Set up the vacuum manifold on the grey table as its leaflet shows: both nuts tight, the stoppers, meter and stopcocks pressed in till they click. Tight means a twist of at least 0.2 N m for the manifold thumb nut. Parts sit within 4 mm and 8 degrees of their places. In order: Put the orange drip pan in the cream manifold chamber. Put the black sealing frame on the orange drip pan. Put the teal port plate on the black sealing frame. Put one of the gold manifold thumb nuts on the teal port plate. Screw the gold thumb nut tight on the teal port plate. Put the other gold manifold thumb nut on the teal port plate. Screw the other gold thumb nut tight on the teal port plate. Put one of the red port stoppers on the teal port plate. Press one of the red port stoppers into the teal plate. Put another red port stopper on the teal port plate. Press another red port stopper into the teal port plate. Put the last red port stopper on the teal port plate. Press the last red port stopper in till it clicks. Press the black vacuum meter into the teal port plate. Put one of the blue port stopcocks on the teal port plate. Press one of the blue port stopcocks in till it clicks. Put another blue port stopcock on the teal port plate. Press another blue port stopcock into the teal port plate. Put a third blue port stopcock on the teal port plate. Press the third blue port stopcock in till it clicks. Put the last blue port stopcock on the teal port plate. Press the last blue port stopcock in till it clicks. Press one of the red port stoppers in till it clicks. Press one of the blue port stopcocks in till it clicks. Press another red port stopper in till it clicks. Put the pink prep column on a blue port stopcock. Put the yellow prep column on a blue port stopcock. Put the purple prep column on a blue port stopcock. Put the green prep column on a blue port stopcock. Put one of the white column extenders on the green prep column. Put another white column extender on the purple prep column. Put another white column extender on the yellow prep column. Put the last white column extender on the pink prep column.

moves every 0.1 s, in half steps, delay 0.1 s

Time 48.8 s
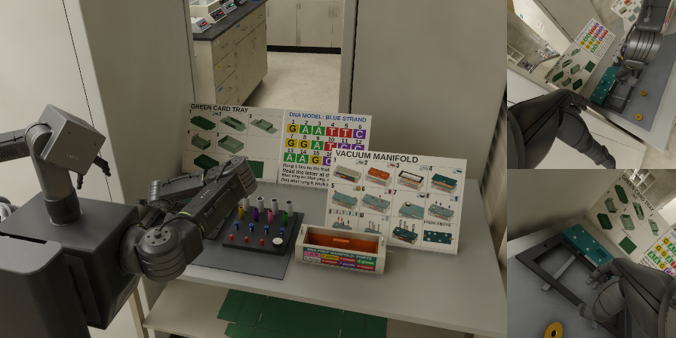C530 R426730558500600500528500596032t512517604i520562605m506561605r492534555l482533550e484657504 L370679546500600500433500426081t513510603i518411604m503410605r489410602l476412586e282645509

hold
hold
hold
R500524497t500501500i500499500m500499500
R498550496t500505500i500495500m500495500
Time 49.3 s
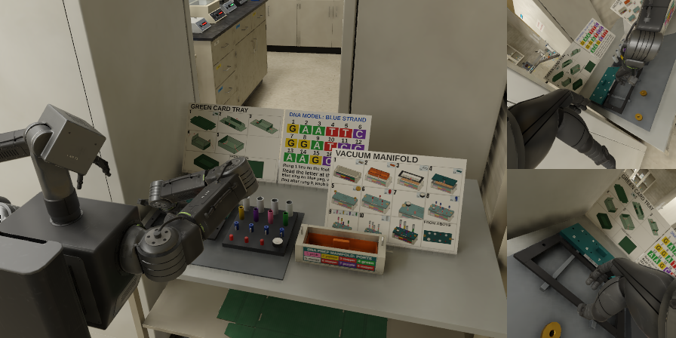C530 R427731558500600500528500596032t512517604i520562605m506561605r492534555l482533550e484657504 L370679546500600500433500426081t513510603i518411604m503410605r489410602l476412586e282645509

R498558496
R500546497t500505500i500495500m500495500
R503524497t500504500i500495500m500495500
R503510497t500504500i500495500m500495500
Rt500504500i500495500m500495500
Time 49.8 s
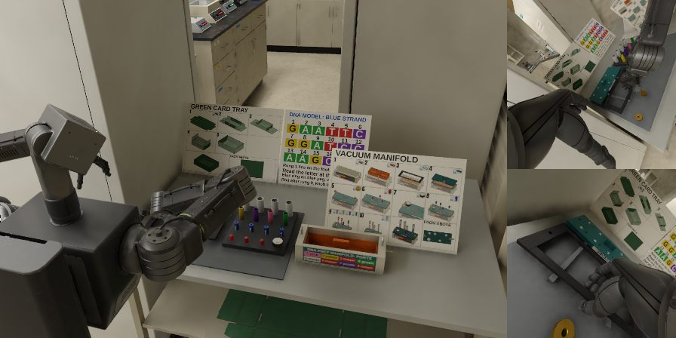C530 R427740558500600500528500596018t513523604i520554605m506554605r492534555l482533550e483664505 L370679547500600500433500426081t513510603i518411604m503410605r489410602l476412586e282645509

Rt500504500i500495500m500495500
Rt500504500i500495500m500495500
Rt500504500i500494500m500495500
Rt500501500i500497500m500499500
Rt502516494i499493497m499493496r500500499l500500499
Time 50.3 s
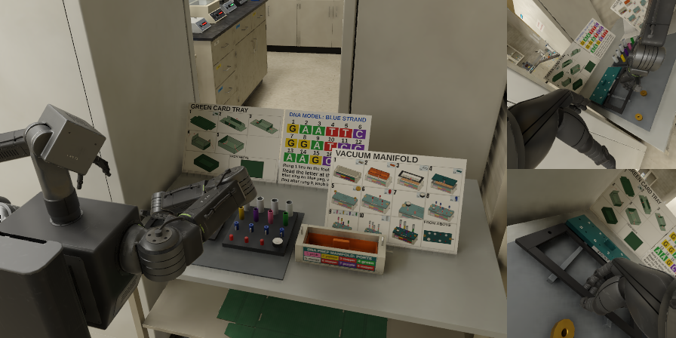C530 R427741558500600500528500596009t513527605i520549606m506549606r492534555l482533550e483664505 L370679546500600500433500426081t513510603i518411604m503410605r489410602l476412586e282645509

Rt504531485i497486493m499486492r500500498l500500498
Rt506539476i496481489m498481488l501500498
Rr500500498l501500498
Rt505538477i496480490m495481489r500500498l503497501
hold
Rl502497502
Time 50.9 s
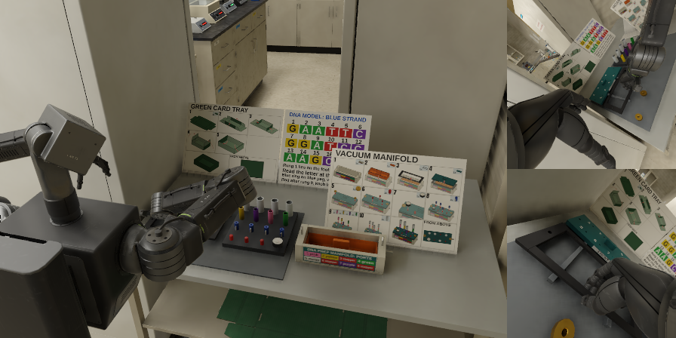C530 R427741558500600500528500596005t513529604i519548605m506548605r492534552l484531549e483664505 L370679546500600500433500426081t513510603i518411604m503410605r489410602l476412586e282645509

Rl501499502
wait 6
R501482498e499484502
R501464498e500472500
R501450498
R504446495
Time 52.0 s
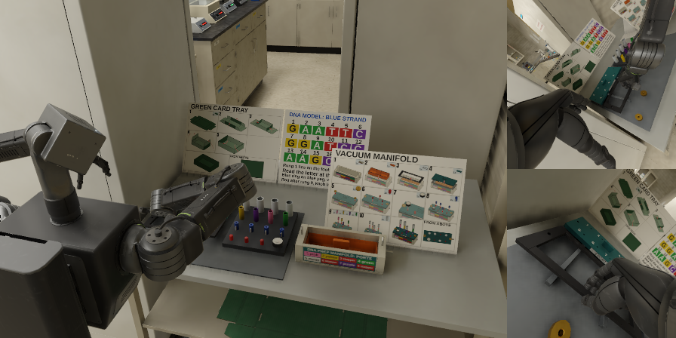C530 R427738558500600500528500596005t512530604i519548605m506548605r492534552l484529551e483662505 L370679547500600500433500426081t513510603i518411604m503410605r489410602l476412586e282645509

R518438491
R534432487501498498500
R558434480e553456460
R575442474e563458448
R589452469e573468436
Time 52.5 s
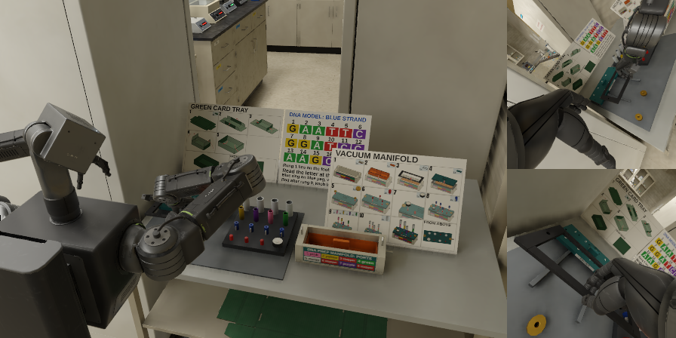C530 R433723555500600500527499596005t512530604i519548605m506548606r492534552l484529551e489654500 L370679546500600500433500426081t513510603i518411604m503410605r489410602l476412586e282645509

R596462467503500500500e575476427
R599470467e570480423
R600476465
R600480465
R600482465501500498500
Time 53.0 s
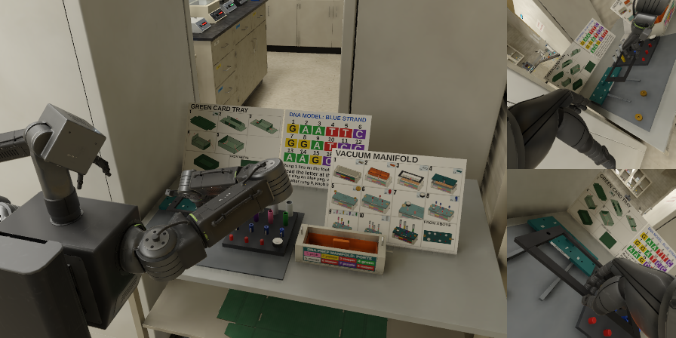C530 R455716548500600502527498596005t512530604i519548605m506548606r492534552l484529551e506648484 L370679546500600500433500426081t513510603i518411604m503410605r489410602l476412586e282645509

R600486465
R600488465e546508409
R600488465501500498500e539508408
R600488465e534508404
R600488465503500500500e527516406
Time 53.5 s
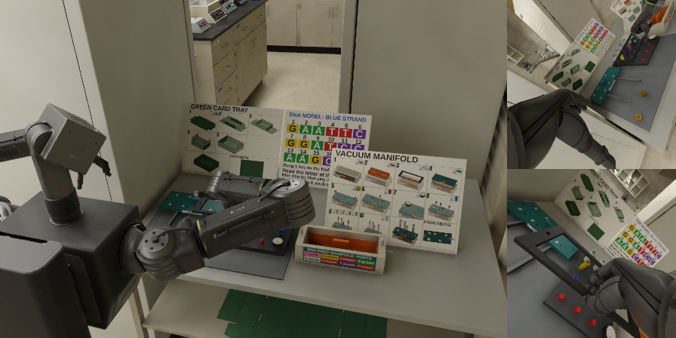C530 R478713541501600503527497596005t512530604i519548605m506548606r492534552l484529551e518649463 L370679546500600500433500426081t513510603i518411604m503410605r489410602l476412586e282645509

R600488465e521520411
R600488465e517522413
R600490465501502498500e512526419
R600490465503502497500e507526421
R600490465e503524430
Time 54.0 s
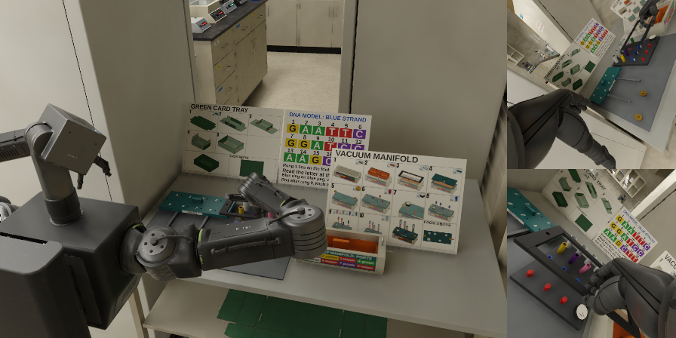C530 R500711534501600504527496596005t512530604i519548605m506548606r492534552l484529551e522654442 L371679546500600500433500426081t513510603i518411604m503410605r489410602l476412586e282645509

R600488465501500498500
R599488464503500500500
R599488467
R599490467
R600492465503500497500
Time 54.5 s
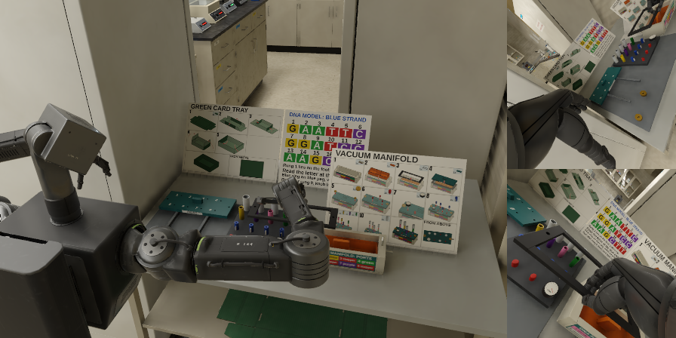C530 R521709527501600505527495596005t512530604i519548605m506549606r492534552l484529551e522660427 L371679546500600500433500426081t513510603i518411604m503410605r489410602l476412586e282645509

R600494465
R599496464
R597500466501500498500
R596508467
R589516469503500497500
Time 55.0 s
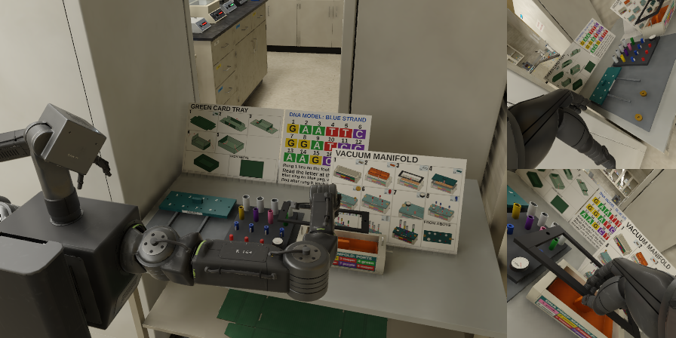C530 R546709519501600506526494596005t512530604i519548605m506549606r492534552l484529551e521662421 L371679546500600500433500426081t513510603i518411604m503410605r489410602l476412586e282645509

R566528476
R538534485
R516526493
hold
R498502499
